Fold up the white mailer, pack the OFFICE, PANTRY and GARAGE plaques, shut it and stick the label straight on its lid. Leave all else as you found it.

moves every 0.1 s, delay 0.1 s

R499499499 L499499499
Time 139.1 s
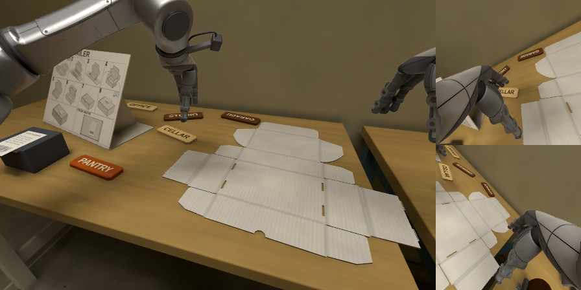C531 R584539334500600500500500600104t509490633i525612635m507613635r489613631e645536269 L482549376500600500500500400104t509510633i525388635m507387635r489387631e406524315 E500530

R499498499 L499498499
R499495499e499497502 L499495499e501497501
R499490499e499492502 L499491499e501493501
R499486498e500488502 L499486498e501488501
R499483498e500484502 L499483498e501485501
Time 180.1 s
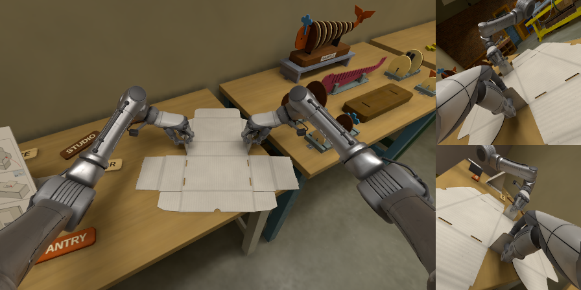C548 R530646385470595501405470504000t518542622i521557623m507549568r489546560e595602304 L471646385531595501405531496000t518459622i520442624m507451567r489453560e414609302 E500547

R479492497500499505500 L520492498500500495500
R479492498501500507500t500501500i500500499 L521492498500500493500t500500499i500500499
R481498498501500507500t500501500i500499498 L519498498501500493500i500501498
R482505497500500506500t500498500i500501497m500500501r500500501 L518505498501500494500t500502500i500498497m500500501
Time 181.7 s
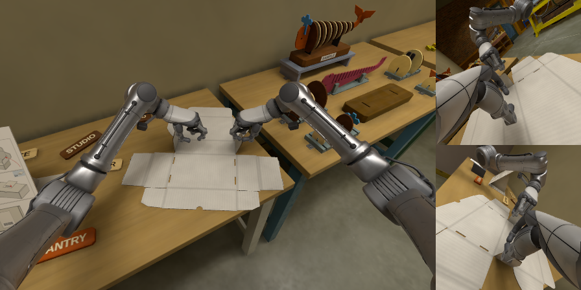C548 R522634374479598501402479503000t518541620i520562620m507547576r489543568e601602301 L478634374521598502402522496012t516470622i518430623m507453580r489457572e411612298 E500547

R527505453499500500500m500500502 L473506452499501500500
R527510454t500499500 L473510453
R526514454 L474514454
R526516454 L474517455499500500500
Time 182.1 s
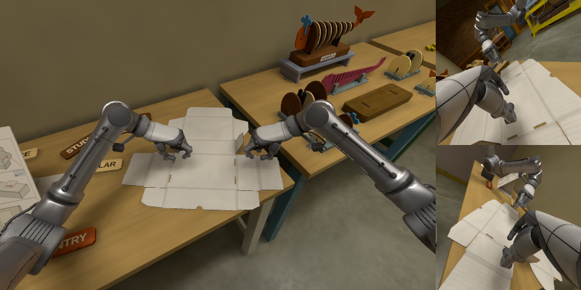C548 R534636355479598502402479503009t517532623i518569624m507547579r489544571e616606285 L467636355521598502402521496011t517468622i518430623m507453580r489457572e398620281 E500547

R526517455 L474518454e480512455
R523515460 L477516459e484509459
R518512469 L482512468e488505469
R511508481 L488508481
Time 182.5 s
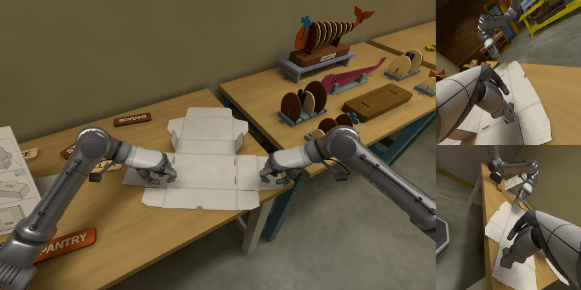C548 R544643337479598502402479503010t517532622i518569624m507547580r489544571e628608267 L457643337521598502402521496011t517468622i518430623m507453580r489457572e389625262 E500547

R505504492 L494504492
hold
hold
hold
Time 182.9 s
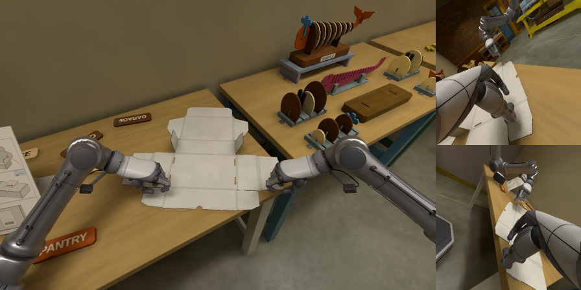C548 R547645332479598501402479503010t517532622i518569624m507547580r489544571e630608262 L454645332521598501402521496011t517468622i518430623m507453580r489457572e387625257 E500547

L500499498
R499499499
R498499499 L499500498
hold
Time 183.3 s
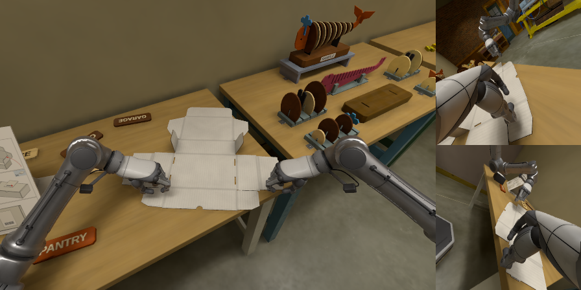C548 R547645332479598501402479503010t517532622i518569624m507547580r489544571e630608262 L454645332521598501402521496011t517468622i518430623m507453580r489457572e387625257 E500547

L499499499
L499499499
hold
R499499500 L500499501
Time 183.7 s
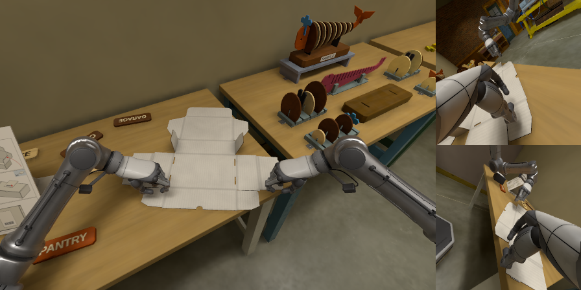C548 R547645332479598501402479503010t517532622i518569624m507547580r489544571e630608262 L453645332521598501402521496011t517468622i518430623m507453580r489457572e387625257 E500547

R495496507 L500495510
R490493516500500501500 L500491521
R484490527500501502500 L500486535500501501500
R479487535500501502500 L500483546
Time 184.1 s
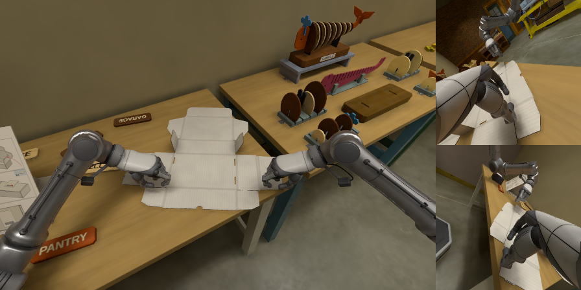C548 R544643337478598501403478503010t517532622i518569624m507547580r489544571e628608266 L453643338521598501402521496011t517468622i518430623m507453580r489457572e387624262 E500547

R477485537500501502500 L500481550500501501500
R477484537501501502500 L500480550501501501500e516479549
R478484537501501502500 L501481550501501501500
R478485537501501503500 L504485550501501501500
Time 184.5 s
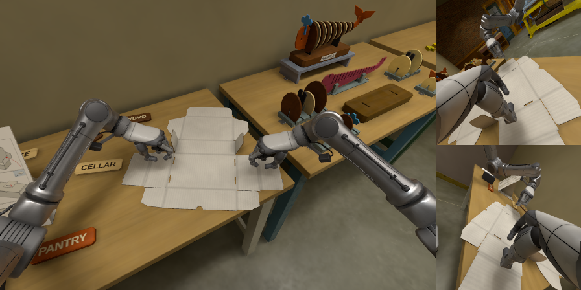C548 R534637353475597501403475505010t517532622i518569624m507547580r489544571e619607280 L453635360519598500402519498011t517468622i518430623m507453580r489457572e392615281 E500547

R481488539501501503500 L506492551
R485492542501501502500 L508499551501501502500
R491497544501502502500 L509513543
R494502543501502502500 L509525533
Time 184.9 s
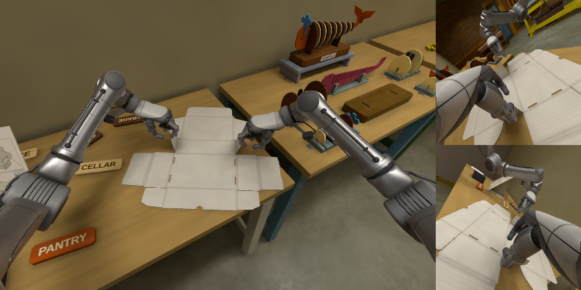C548 R527633371472596501404472506010t517532622i518569624m507547580r489544571e608604294 L456633381518598499402518500011t517468622i518430623m507453580r489457572e402604300 E500547

R494513536501501503500 L506529517
R492522527502501503500 L503526504
R492525513502501503500 L501516498
R493522503501501502500
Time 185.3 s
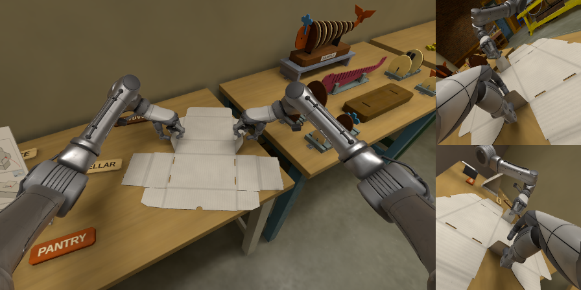C548 R523640385467594501406467507010t517532622i518569624m507547580r489544571e595601304 L458644388518598499402518500010t517468622i518430623m507453578r489457572e411601306 E500547

R497514499 L500503497
Lm500500503
hold
Rm500501501
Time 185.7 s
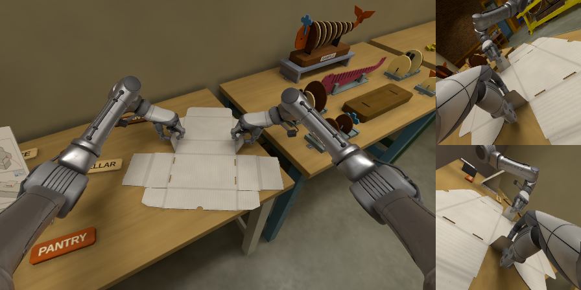C548 R522645386466594502406466507010t517532622i518569624m507547579r489544571e592603304 L458645388518598500402518500010t517468622i518430623m507453578r489457572e411601306 E500547

Lt500498500i500501500
R498500499 Lt501495500i501504500m500500502
R497500499 Lt501495500
R496500499m499500502 Lt501495500i500505500
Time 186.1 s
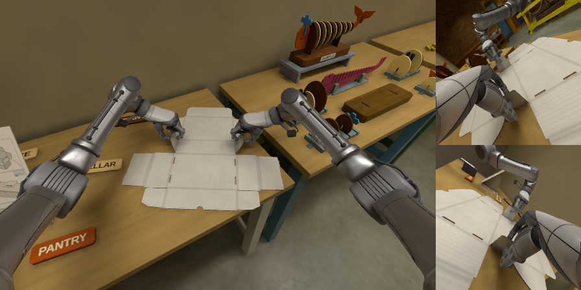C548 R522645386466594502406466507010t517532622i518569624m507547579r489544571e592604304 L458645389517598500402517500006t517465622i519433624m507453578r489457572e411601306 E500547

R496499499 Lt501495500i500504500
R495499499 Lt501495500i500505500
R494500499 Lt501495500i501505500
R494500499m500500502 L501502498t500500499i501505500
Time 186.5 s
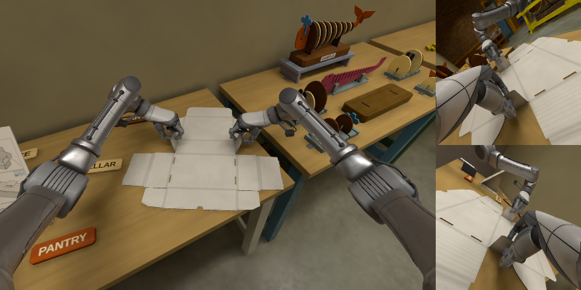C548 R520644386466594502406466507010t517532622i518569624m506547579r489544571e591604305 L458645389517598500402517500000t518460623i519438624m507453578r489457572e411601306 E500547

R494501499500499500500m500500503 L502502497t500501499i501505500
R495503499500499498500 L505503496i500505500
R496504498500500497500 L507503496t501491498i501505497m500500501r500499499
R493500497500500500500 L509503495499499500500t502481493i502512491m500500498r500500497
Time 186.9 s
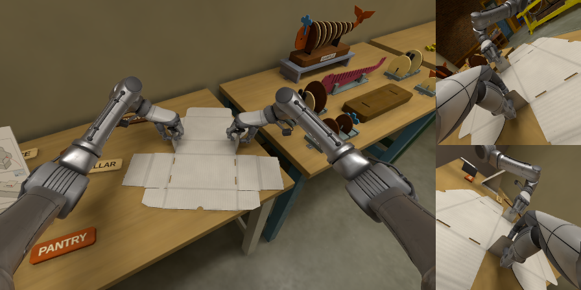C548 R518644386468595503406467506010t517532622i518569624m506547579r489544571e590603306 L460645388518598500402518500000t518461622i520444624m507453578r489457571e411602306 E500547

R490496496500499504500 L511503494t503472487i504519485m500500497r500500497
R491498496500499507500 L512502494500499500500t504471485i503522483m500500497r500500497
R494502497500499507500m501500500 L513501495500499500500t503473486m500500497r500500497
R497508497500499505500m500500499 L513501494t504473486m500500497r500500497
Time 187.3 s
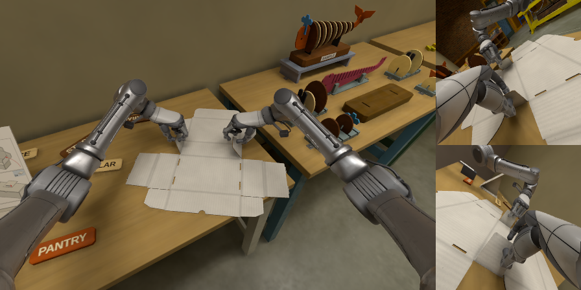C548 R514644385462592502408462505010t517532623i518570624m506547582r489544571e589605305 L464645386517599500401517499000t518458622i521444622m507453575r489457568e412604305 E500547

R499513497500499502500 L512501494500499500500t503472486m500500497r500500497
R499519497500499498500m500500499 L510501494t504472485m500500497r500499497
R499522497500499496500 L509501495t504473485m500500497r500499497
R501515498 L507501496500499499500t504473485m500499497r500499497
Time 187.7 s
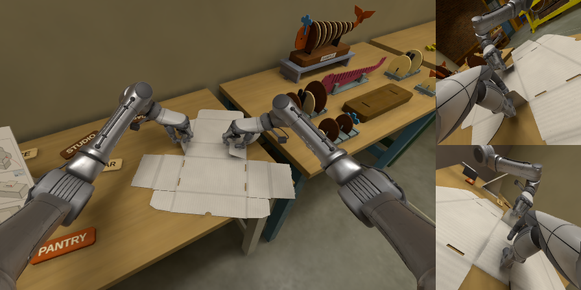C548 R513651384461592501408461504010t517532622i518569624m507547581r489544571e586607304 L469645385517599500401517498000t518458622i520444622m507453571r489456564e413606304 E500547

R503505498 L505501497t504472485r500499498
R503503498 L504501497t504472486
Rt499496501 Lt504472486m500499499r500498499
Lt504472485i505522484
